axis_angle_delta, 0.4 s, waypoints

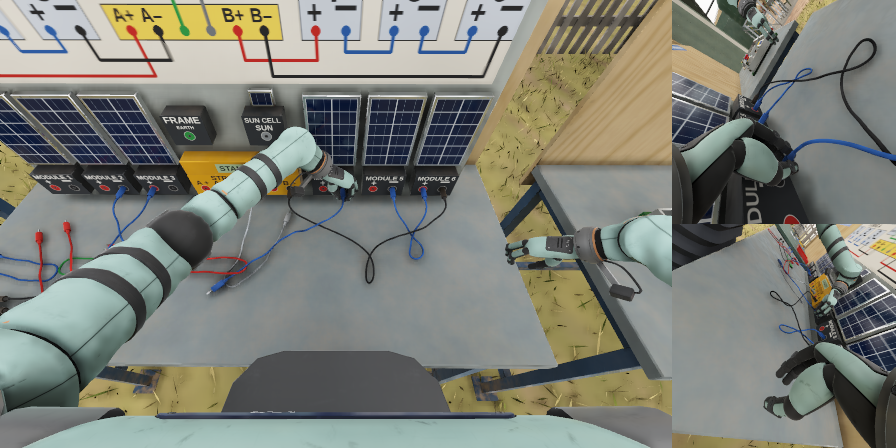R 347 -409 90, 13 -6 -99, 42 91 0, 27, tips 12 19 104, 18 59 105, 3 59 105. L 547 -16 79, 17 0 -98, 1 100 0, 5, tips 14 -34 104, 19 -49 105, 4 -53 106. Base. Head 0 54. Camera 69 -2 632, 58 0 -82, 0 -100 0

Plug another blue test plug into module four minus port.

right position: 0.0 0.0 0.0; rotation: -0.18 0.98 -0.04 0.1; gripper: 2.7; thumb: 0.0 0.0 0.0; index: 0.0 0.0 0.0; middle: 0.0 0.0 0.0
left position: 0.9 0.4 0.1; rotation: -0.33 -0.07 0.94 0.4; gripper: 0.0; thumb: 0.5 -3.4 -2.3; index: -0.3 2.6 -1.5; middle: 0.0 1.6 -0.7
base: -0.1 0.0 0.0
